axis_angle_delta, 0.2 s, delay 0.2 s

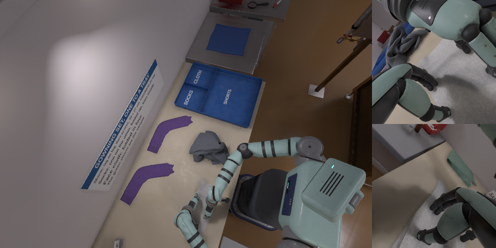R 414 217 16, 0 0 -100, 9 100 0, 43, tips 13 12 105, 18 67 105, 3 67 105. L 508 208 16, 0 0 -100, 9 100 0, 43, tips 12 -11 104, 18 -67 105, 3 -67 105. Base. Camera 462 163 1213, 22 -33 -92, -92 -37 -10

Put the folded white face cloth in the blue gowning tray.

right position: 0.0 0.0 -0.2; gripper: 4.3; thumb: 0.0 0.0 0.0; index: 0.0 0.0 0.0; middle: 0.0 0.0 0.0
left position: 0.0 0.0 -0.3; thumb: 0.0 0.0 0.0; index: 0.0 0.1 0.0; middle: 0.1 0.0 0.0
base: 0.0 0.0 0.0
